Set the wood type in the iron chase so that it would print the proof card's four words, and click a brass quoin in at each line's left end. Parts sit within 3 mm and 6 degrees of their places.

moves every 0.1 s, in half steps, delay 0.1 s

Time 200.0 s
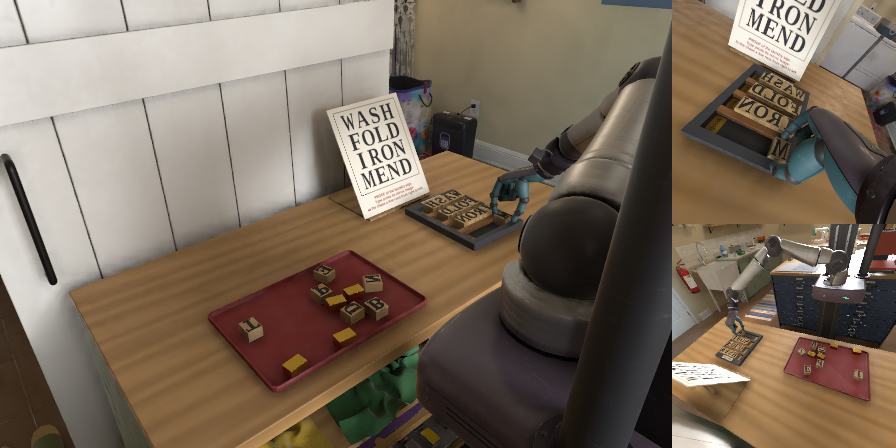C529 R599653525481597485441501581025t515519624i516574625m506545563r490543556l478542551e617556438

R488454493
R464458481501498498500i500499500m500499502r500499502l500499501
R431464464503494497500i500495499m500499506r500498504l500498504
R400466449504492495500m500498507r500497505l501497504
R376468437505490494500t500499500i500499499m500499507r500499506l501499505
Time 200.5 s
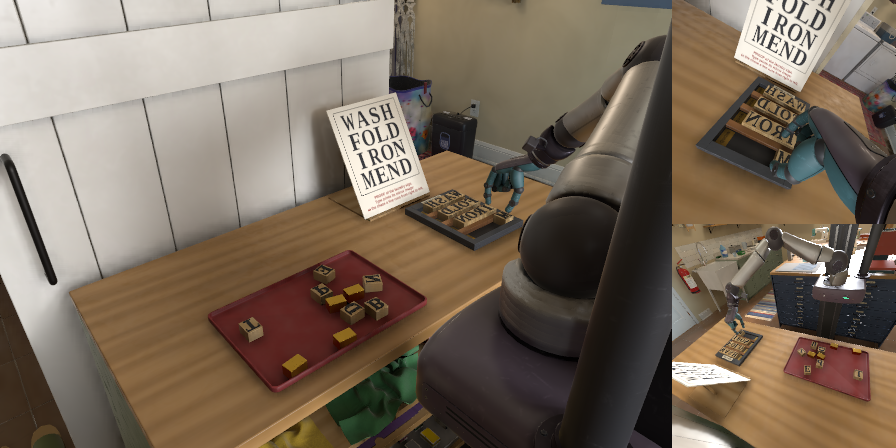C529 R592645523482597486440500580025t515519624i515576626m506543567r490542559l478540553e616549436

R362472432505488494500m500500506
R358482428506488492500i500501500r500501503l500500502
R358492428506488492500t500499500r500500502l500500502
R358498428506488492500r500500502
R358502428505488494500l501500502
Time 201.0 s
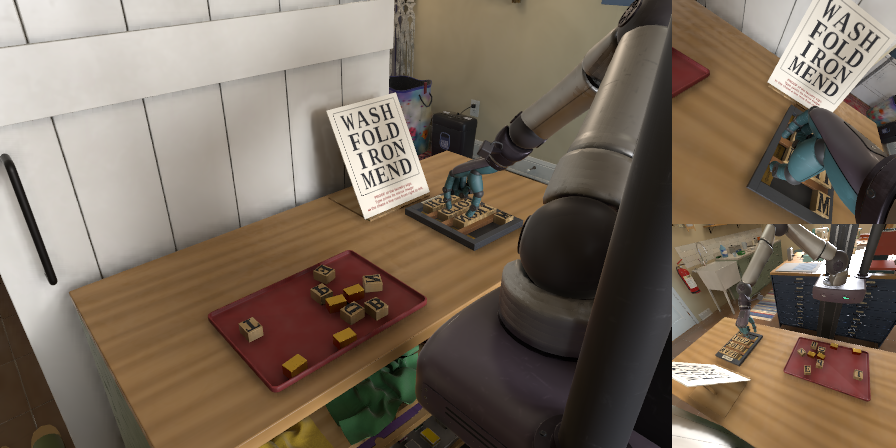C529 R565641509488599489434501575026t515518624i515576625m506543574r490541564l478539558e609534432

R355502428507488495500r500499501
R356504427507488495500r500499501
R358504428508488494500
R358504428508488494500
R358504428507488495500
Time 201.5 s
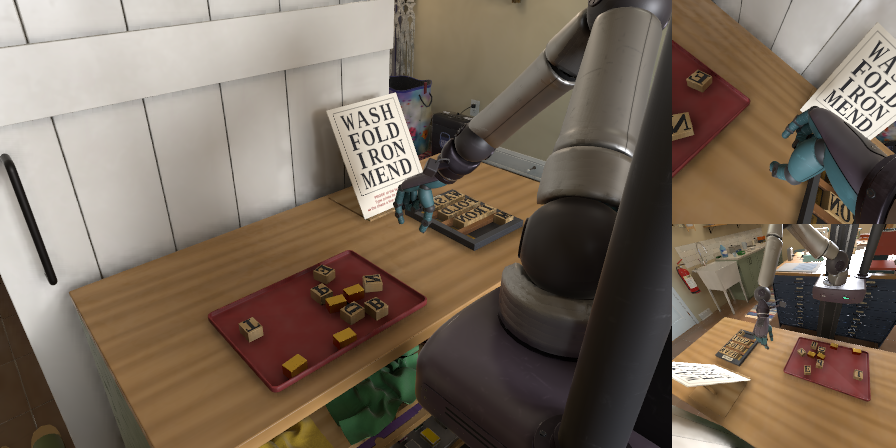C529 R535642495493599492428500569026t515518624i515576625m506543574r490540566l479539559e597527433

R359506429507488495500
R359514429507488495500
R361522430508488494500
R369528432507490495500
R384532439507490495500
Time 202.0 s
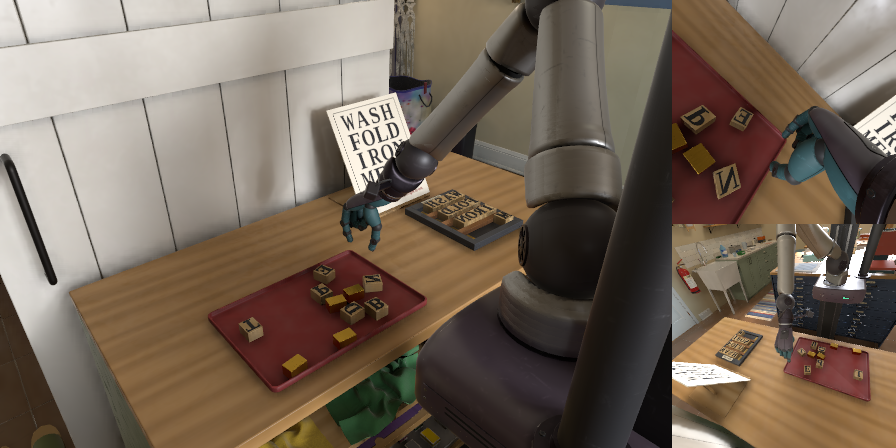C529 R509644483497600496423500564026t515518624i515576625m506543574r490540566l479539559e577523437

R405530451505492497500
R429524463504494498500
R455516476
R477508487
hold
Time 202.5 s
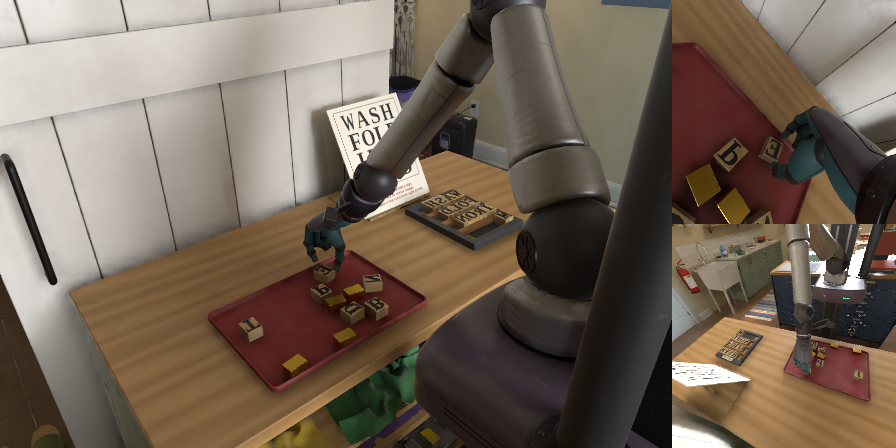C529 R490650473500600499419500559026t515518624i515576625m506543574r490540566l479539559e559525439

hold
hold
hold
hold
R503500500
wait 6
R503508497501500498500
R504516495
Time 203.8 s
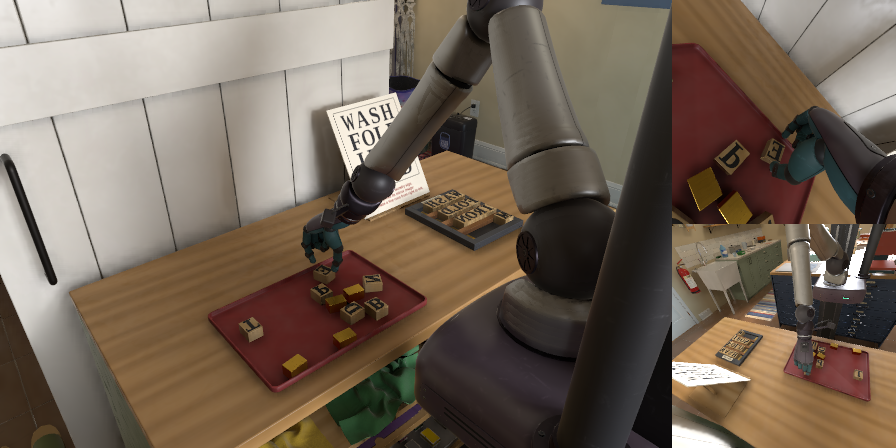C529 R489651473500600499419500559026t515518624i515576625m506543574r490540566l479539559e558525439

R504522495
R503520497t500505500i500496500
R503516500
R501510498i500496500
Rt500504500i500496500
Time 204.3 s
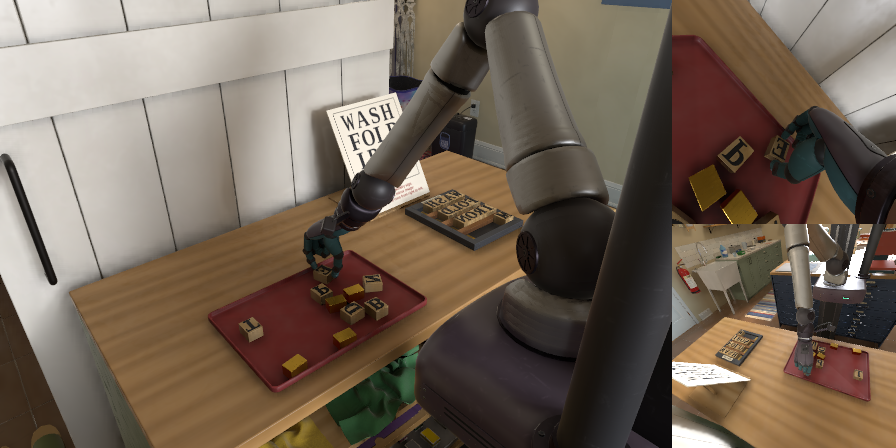C529 R490654473501600500419501559023t515520624i515574625m506543574r490540566l479539559e558528441

R501502498i500496500
Rt500501500i500498500e509506508
R501498498t501506499i501493499m500500499r500500498l500500499
R501488498t501512497i502488497m500500497r500500497l500500497
R501476498t501514497i502487497
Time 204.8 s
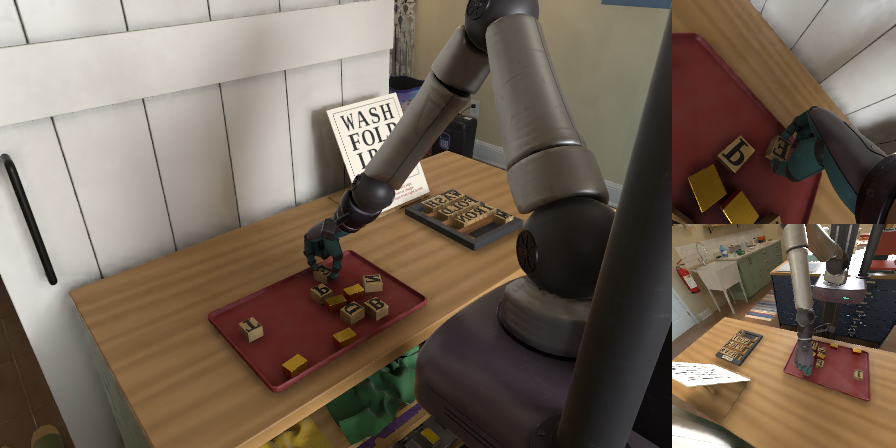C529 R490655473501600500419500559019t515523624i515571625m507543574r490540566l479539559e559529442

R501456498t501515497i502486497m500500497r500500497l501500497
R501444498m500500497r500500497
R501452498i501486497m500500497l501501498
Rm500500497r500500497l500500498
hold
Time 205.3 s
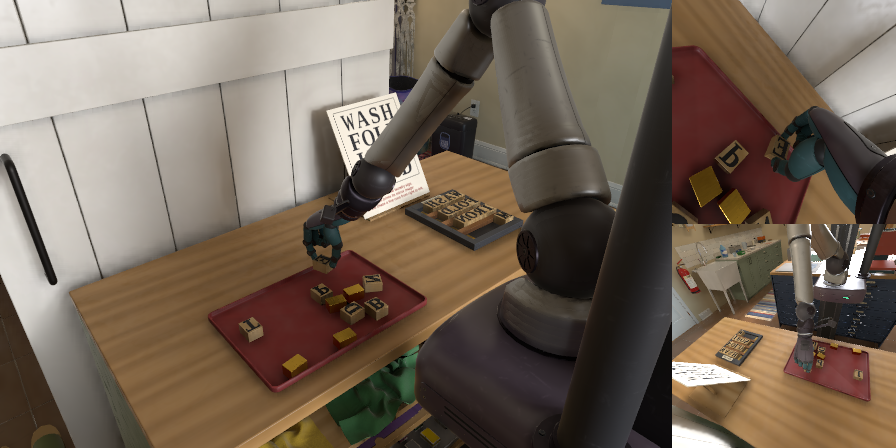C529 R490648473500600500419500559017t515525624i516570625m507543569r490540561l479539555e558523437

Rm500500497r500501497l500500498
hold
hold
R525488510500502500500m500501498r499501499l500501499
R555480524500504500500
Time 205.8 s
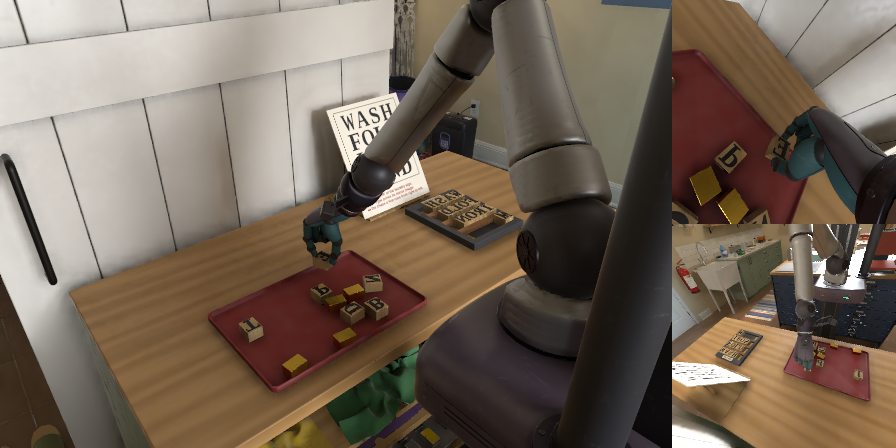C529 R490646473501600500419500559017t515525624i515570625m507543565r490541558l479540552e558522436

R592470542500508500500
R619466553500510500500m500501499r500501499l500501499
R638468561500512500500
R645474566500512500500
R649484567500512500500
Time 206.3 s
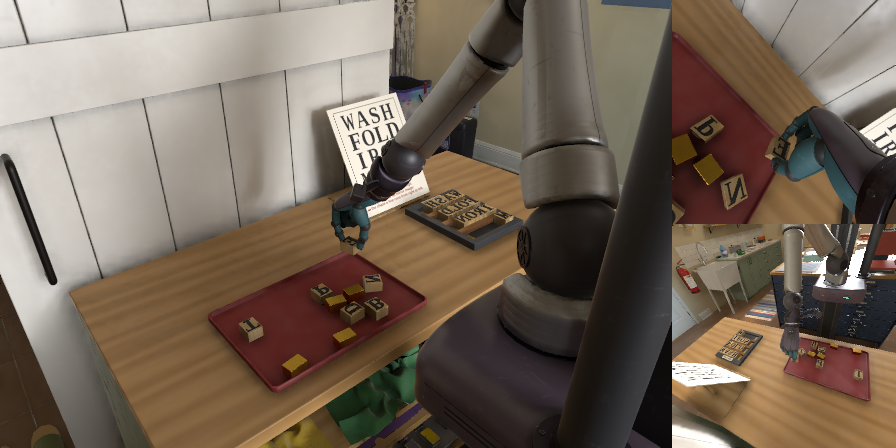C529 R507641481501600500423500563018t515525624i515570625m507545563r490542556l478542551e572519433

R649492567500512500500
R650498566500514500500
R649500567500514500500
R649500567500514500500
R649500567500512500500
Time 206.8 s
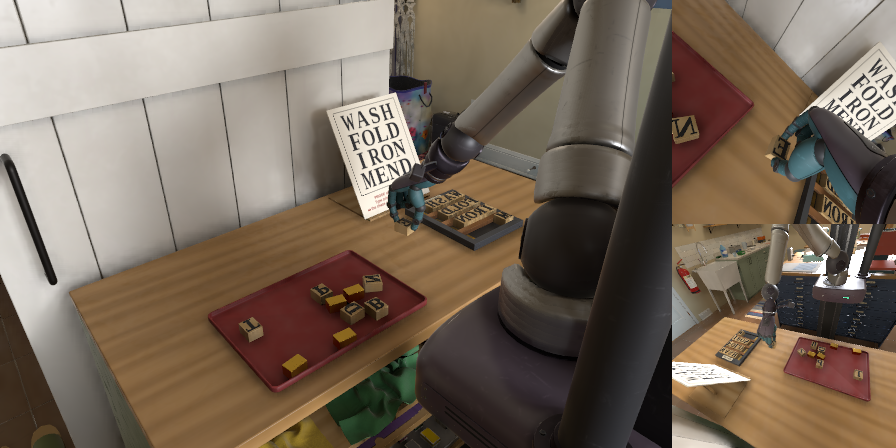C529 R537639495501600500429500570018t515525624i515570625m507545563r490542556l478542551e592521430

R650502566500512500500
R650504566500514500500e555534496
R649512564501514498500
R644520563501512498500
R631528558501512498500
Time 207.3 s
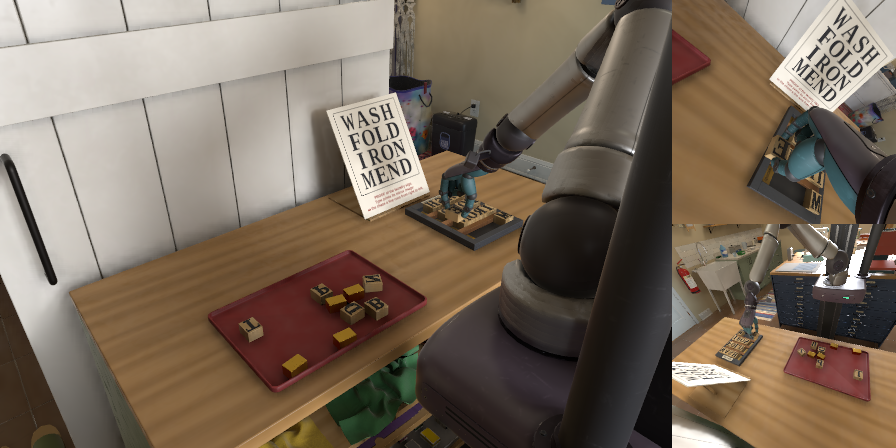C529 R568640509500600500435501576018t515525624i515570625m507545563r490542556l478542551e606528429

R614530549500510500500
R588526538500508500500
R563520528
R535510513501504498500
R516504505
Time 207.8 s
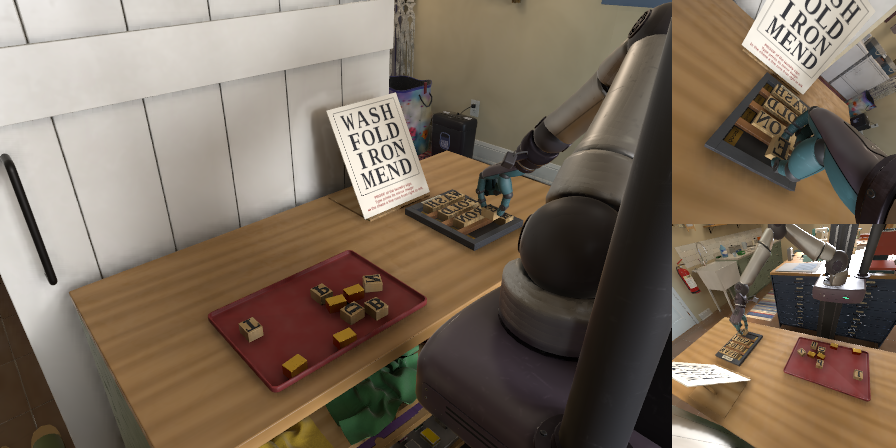C529 R590646520500600499440501580018t515525624i515570625m507545563r490542556l478542551e613538432

hold
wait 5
R497496497
hold
hold
hold
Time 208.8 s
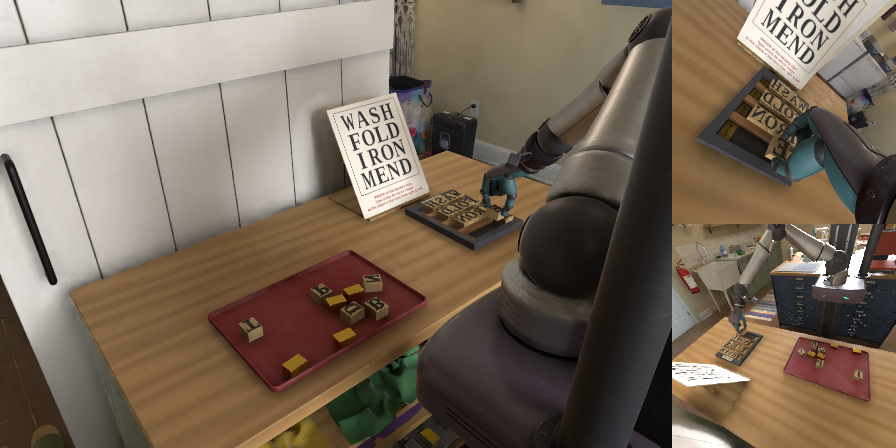C529 R592647521501600500441501581018t515525624i515570625m507545563r490542556l478542551e614539432

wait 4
R499506494508498506500
R501512493516496513500
R504520493519496515500
R504522493516498513500
R501518496
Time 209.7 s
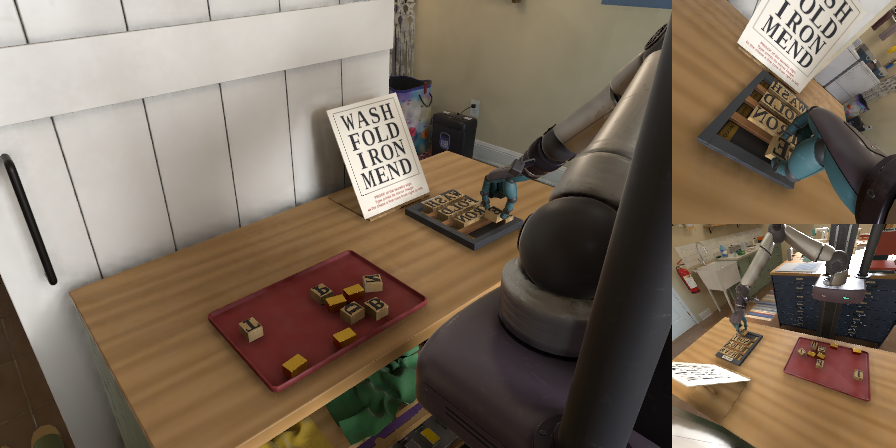C529 R592648520497600504441495580018t515525624i515570625m507545563r490542556l478542551e620543429

R500512497
R501506496
R502504494500500500500
R501504496494500495500
R498506499488500490500
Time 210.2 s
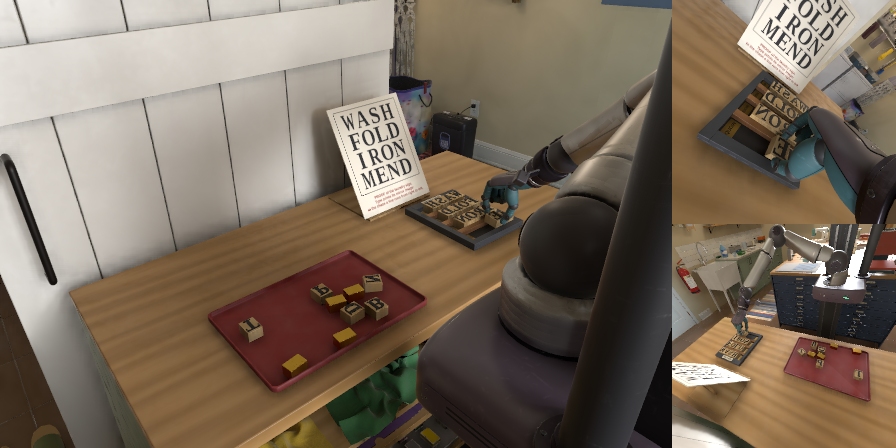C529 R592651520493599509441488580018t515525624i515570625m507545563r490542556l478542551e625548427

R496506505486500489500
R498506506488500490500
R501506506
R506504505t500510498i502489498r500501500
Rt500504499i501496499
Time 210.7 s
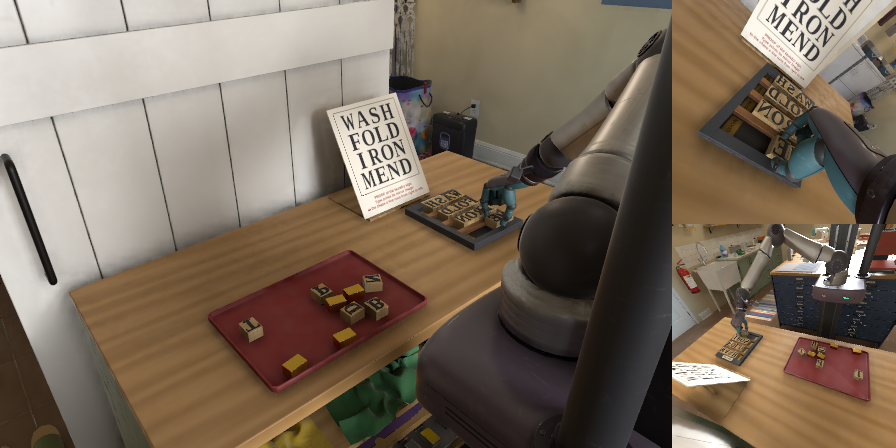C529 R592653520499600502440498580018t515525624i515570625m507545563r490542556l478542551e618545432

Rt500499500i500501500r500499500
Rt500497500i500503500r500499500
Rt500496500i500503500
hold
hold
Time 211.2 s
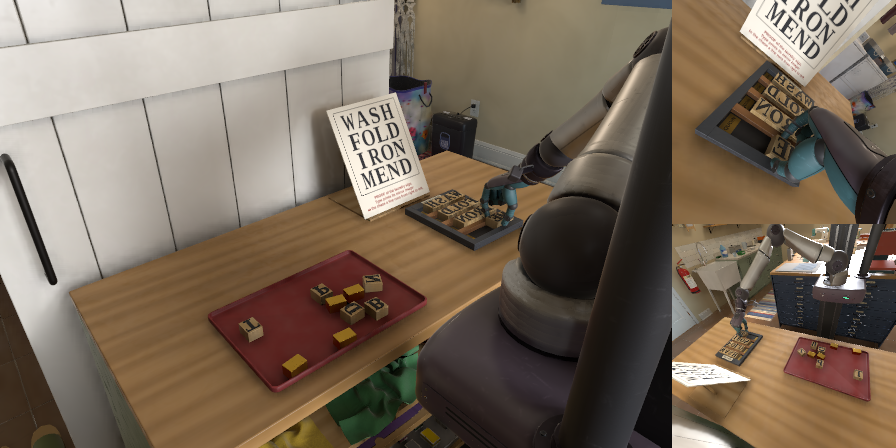C529 R593653521499600501440499580021t516523624i515573625m507545563r490542556l478542551e617545433

Rt499498500i499502500
Rt499498500i499503500
Rt499497500
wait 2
Ri500503500
Rt500498501
Ri500504500
R498494499
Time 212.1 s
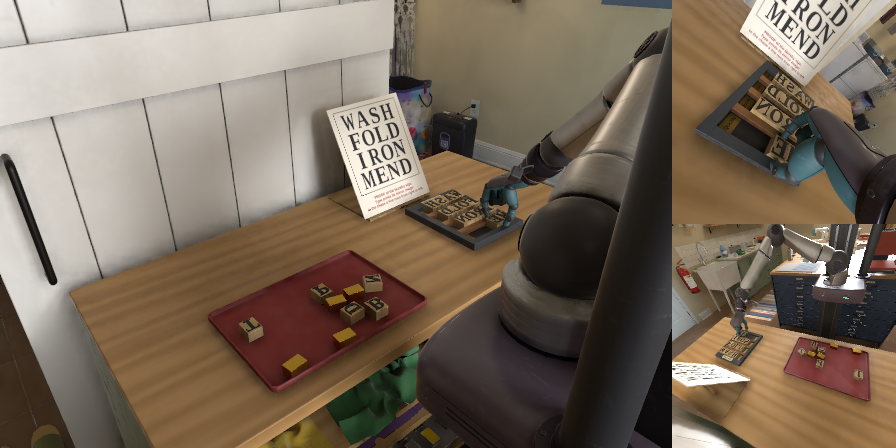C529 R593653521499600501440499580024t515520624i515574625m507545563r490542556l478542551e617545433

R498486499
R498472499i499504501
R498458499t500501500
R486452491m500500501
R466460475i500497500m500499505r500498503l500499501
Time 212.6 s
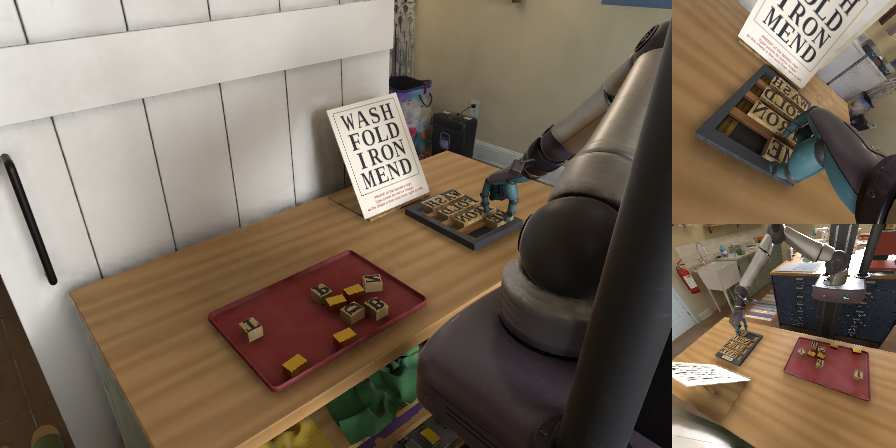C529 R593649521499600501440498580027t515519625i514578626m507545563r490542556l478542551e617543432

R435464453i501496499m500498507r500499506l501498505
R406468429m500498508r500499505l500499504
R383470412t500498500i501500500m500500506r500500503l500499503
R372478404m500501504r500500502l501498503
R374486408500508500500i500501500r500500502
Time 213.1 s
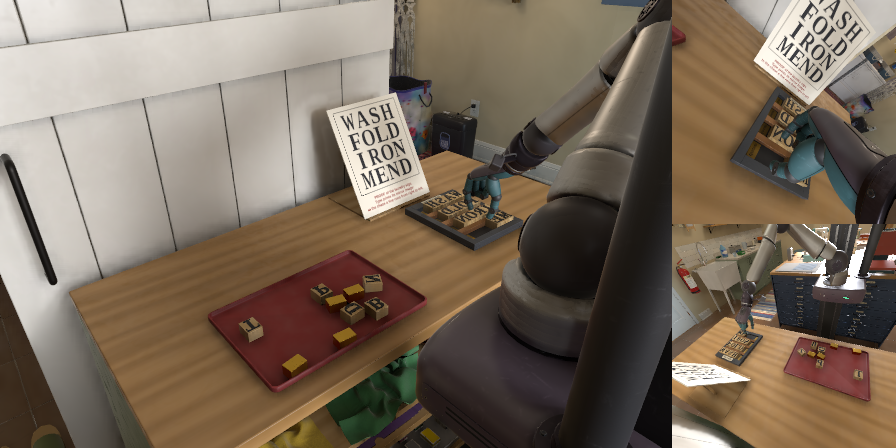C529 R580643512499600502440498580024t515520625i515574625m507543572r490540562l478540555e612532427

R386494415500524500500r500500502l501499502
R400500426500544500500r500500502l500500501
R415502436500564500500m500500501r500500502
R427502443500576500500l500501501e369448509
R434502448500584500500e357454510
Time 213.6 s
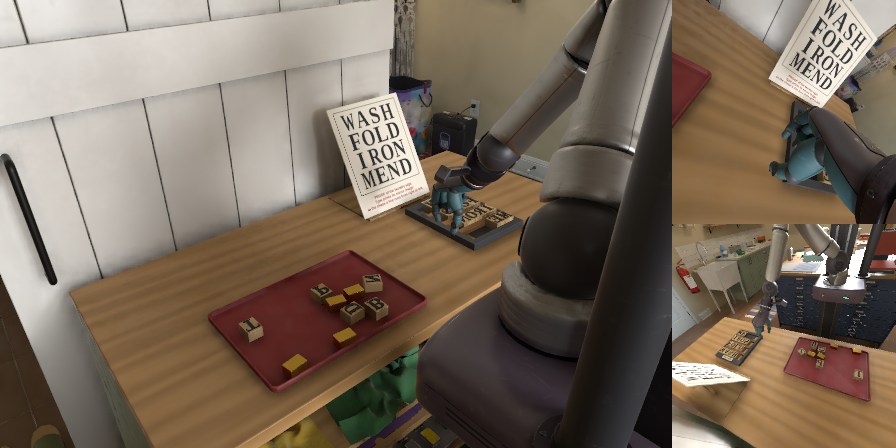C529 R555641494499600501463498593026t515518625i515575625m507544574r490540565l479538558e598520425

R438502449498586499500l500501501e357466507
R438502449498586499500e364478508
R438502449498586499500e379492510
R435504450498586499500e396506513
R434508448498586499500e410518522
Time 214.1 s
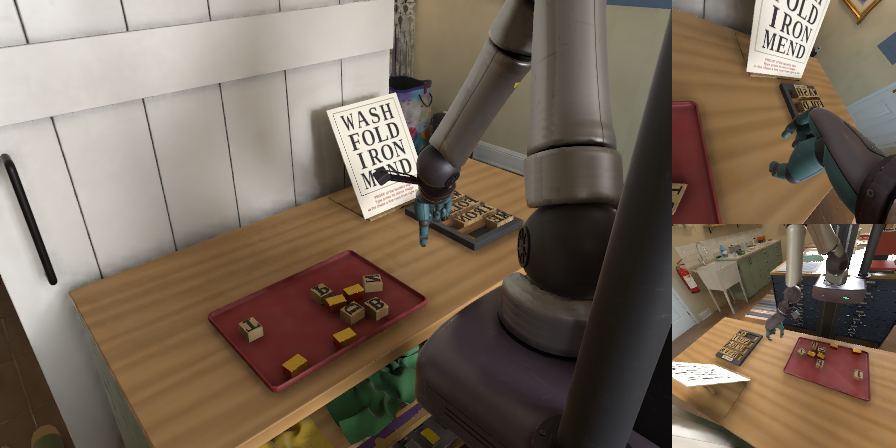C529 R542642485499600502522499598027t515518625i515575625m507544574r490540566l479539559e572513427

R434512448498586499500
R432514447498586499500
R432518447497586500500
R431522449497586500500
R430526450497586500500
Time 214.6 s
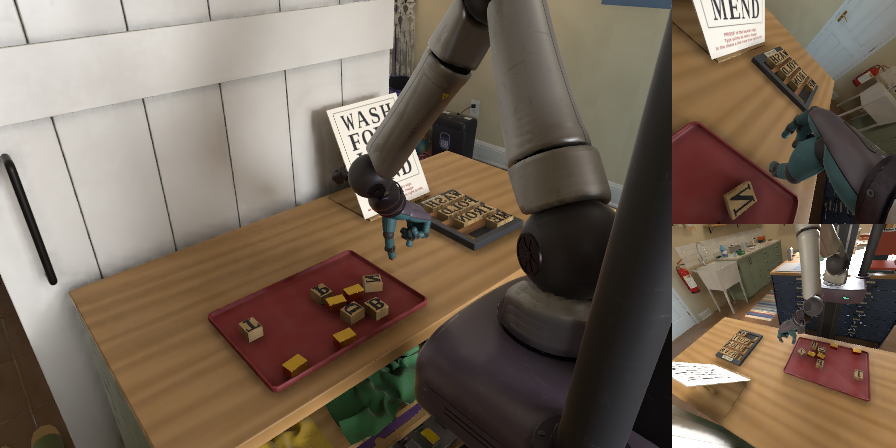C529 R530644476500600501570499572027t515518625i515575625m507544574r490540566l479539559e555518432

R433526453497580500500
R440524456499572502500
R452520464500560500500
R465516474500546500500
R477510484500530500500
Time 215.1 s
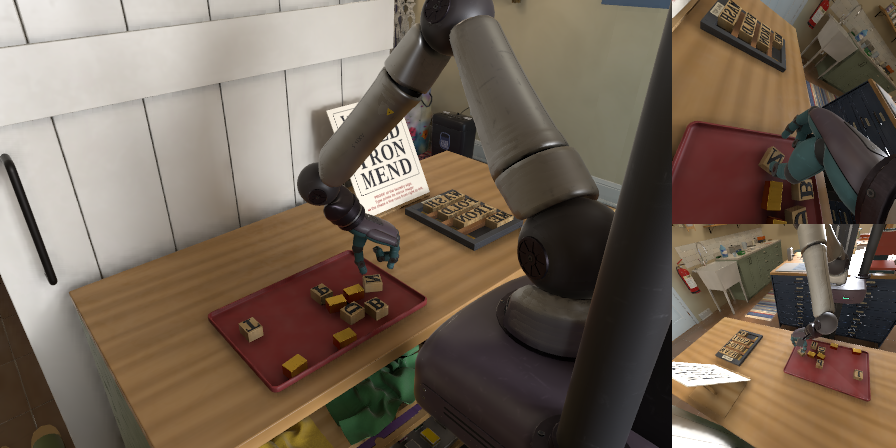C529 R517649466500600500597500525027t515518625i515575625m507544574r490540566l479539559e542529438

hold
hold
hold
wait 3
R504500501
hold
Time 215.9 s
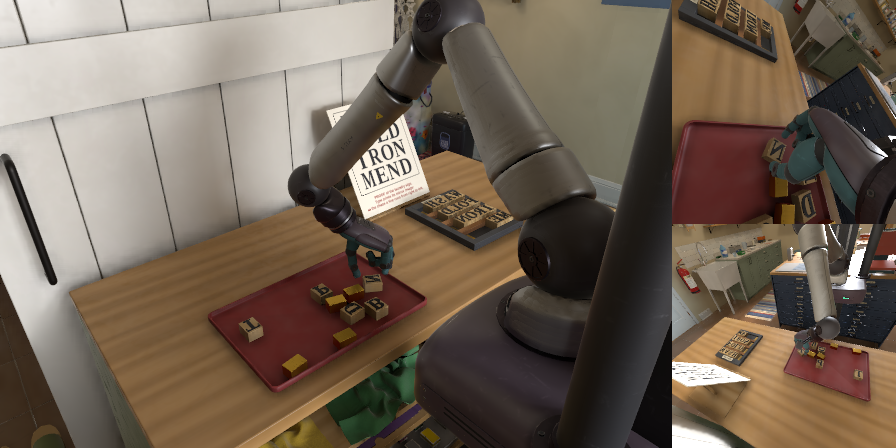C529 R514651464500600500599500512027t515518625i515575625m507544574r490540566l479539559e540532440

R506500499
hold
hold
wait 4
R501508498
R503516500
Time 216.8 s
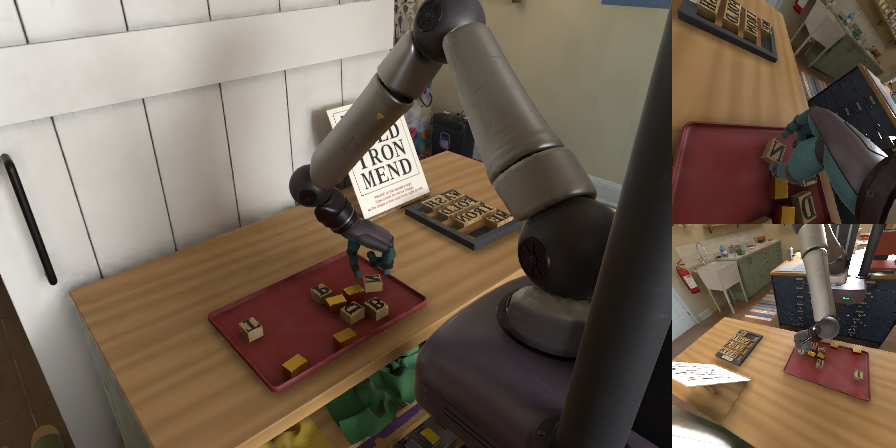C529 R514651464500600500599500512027t515518625i515575625m507544574r490540566l479539559e540531440

R503522500
R502520501t500507499i500496500
R501516498
R501510498i500496500
R501506498t500504500i500496500
